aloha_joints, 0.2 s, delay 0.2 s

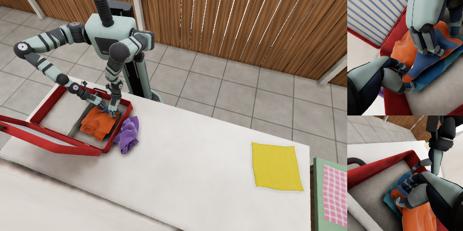R joints 106 38 49 120 20 -3 -100, 379 -60 54, 0 1 -100, 7 100 1, 31, tips 13 18 104, 18 62 106, 4 61 105, -10 61 102. L joints 122 -4 36 128 38 37 17, 410 50 52, 0 0 -100, -98 19 0, 34, tips 13 -17 104, 17 -62 105, 3 -66 104, -11 -60 102. Torso joints 727. Base. Camera 933 532 1082, -48 -9 -87, -17 99 0
[2.121, -0.068, 0.630, 2.226, 0.668, 0.646, 0.294, 0.42, 0.013, -0.017, 0.104, 0.017, -0.062, 0.105, 0.003, -0.066, 0.104, -0.011, -0.060, 0.102, 1.842, 0.664, 0.858, 2.087, 0.349, -0.058, -1.750, 0.39, 0.013, 0.018, 0.104, 0.018, 0.062, 0.106, 0.004, 0.061, 0.105, -0.010, 0.061, 0.102, 0.727, 0.000, 0.000, 0.000]

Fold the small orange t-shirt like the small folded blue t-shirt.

[2.227, 0.004, 0.657, 2.285, 0.629, 0.585, 0.203, 0.38, 0.013, -0.018, 0.104, 0.017, -0.061, 0.105, 0.003, -0.062, 0.105, -0.010, -0.061, 0.102, 1.919, 0.726, 0.896, 2.172, 0.409, -0.008, -1.608, 0.38, 0.012, 0.017, 0.104, 0.018, 0.061, 0.106, 0.004, 0.060, 0.105, -0.010, 0.061, 0.102, 0.727, 0.000, 0.000, 0.000]
